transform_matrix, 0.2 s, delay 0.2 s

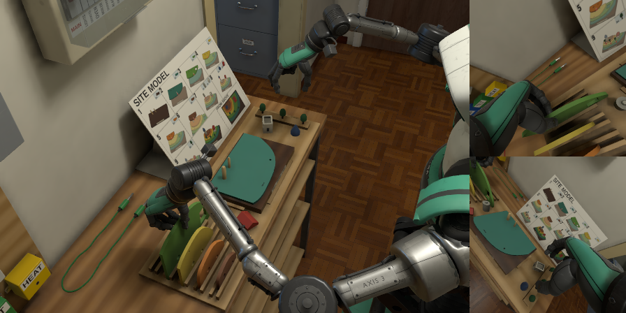R 522 -213 215, -1 0 -100, 94 35 -1, 60, tips 15 9 124, 24 84 126, 6 85 125, -10 40 66, -22 39 60. L 631 262 118, -14 1 -99, -99 -1 14, 2, tips 15 -22 126, 20 -38 109, 5 -40 109, -11 -40 108, -19 -39 94. Base. Camera 190 780 973, 33 -63 -70, -90 -43 -4
right matrix: -0.349 0.937 -0.007 0.522 0.937 0.349 -0.005 -0.213 -0.002 -0.008 -1.000 0.215; gripper: 0.060; thumb: 0.015 0.009 0.124; index: 0.024 0.084 0.126; middle: 0.006 0.085 0.125; ring: -0.010 0.040 0.066; little: -0.022 0.039 0.060
left matrix: 0.011 -0.991 -0.136 0.631 -1.000 -0.012 0.009 0.262 -0.011 0.136 -0.991 0.118; gripper: 0.002; thumb: 0.015 -0.022 0.126; index: 0.020 -0.038 0.109; middle: 0.005 -0.040 0.109; ring: -0.011 -0.040 0.108; little: -0.019 -0.039 0.094
base: 0.000 0.000 0.000

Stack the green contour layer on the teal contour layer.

right matrix: -0.349 0.937 -0.007 0.523 0.937 0.349 -0.005 -0.213 -0.002 -0.009 -1.000 0.215; thumb: 0.014 0.009 0.124; little: -0.021 0.039 0.060
left matrix: 0.020 -0.997 -0.073 0.628 -1.000 -0.022 0.016 0.253 -0.018 0.073 -0.997 0.157; gripper: 0.000; thumb: 0.018 -0.050 0.119; index: 0.018 -0.030 0.103; middle: 0.005 -0.036 0.104; little: -0.020 -0.039 0.094
